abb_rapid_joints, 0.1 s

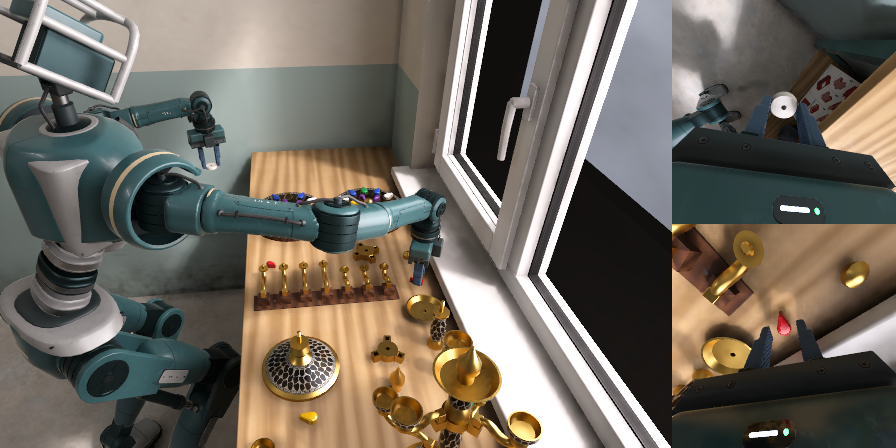R joints 81 60 -99 56 -84 73 -114, 505 -534 719, 1 0 -100, 95 32 1, 34. L joints 64 41 -62 78 -111 95 96, 540 279 751, 0 0 -100, 90 -43 1, 36. Torso joints 263. Base. Camera -339 -916 1505, 65 50 -57, 61 -79 0
T_ROB_R: MoveAbsJ [81.0,60.4,-98.7,55.9,-84.2,73.5,-113.7], vmax, fine, tool0;
T_ROB_R: g_MoveTo 34.4;
T_ROB_L: MoveAbsJ [63.9,41.2,-62.2,78.5,-111.0,95.0,96.0], vmax, fine, tool0;
T_ROB_L: g_MoveTo 36.5;
Set_torso [263.1];
Set_base [0.0,0.0,0.0];

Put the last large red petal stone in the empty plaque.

T_ROB_R: MoveAbsJ [80.0,59.8,-98.7,54.9,-84.0,72.7,-113.7], vmax, fine, tool0;
T_ROB_L: g_MoveTo 26.6;
Set_base [0.2,0.2,0.0];
